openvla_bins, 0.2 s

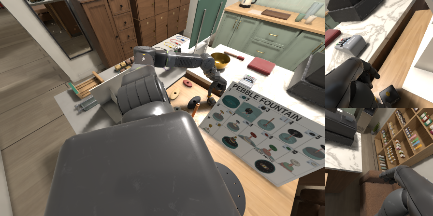R 626 131 -15, 0 55 83, 97 -22 14, 96, tips 15 -12 123, 21 106 124, 4 106 125, -13 107 122, -28 104 102. L 329 -89 672, 3 74 67, -99 11 -7, 37, tips 15 -11 125, 15 -82 126, 6 -44 74, -10 -40 66, -21 -39 59. Base. Head 75 56. Camera 605, 0 -55 -83

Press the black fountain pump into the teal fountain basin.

128 128 128 128 128 128 255 128 128 128 128 128 128 128 128 128 128 128 128 128 128 128 129 133 134 127 119 113 98 128 128 128 128 128 128 128 128 128 128 128 128 128 128 128 128 128 128 128 128
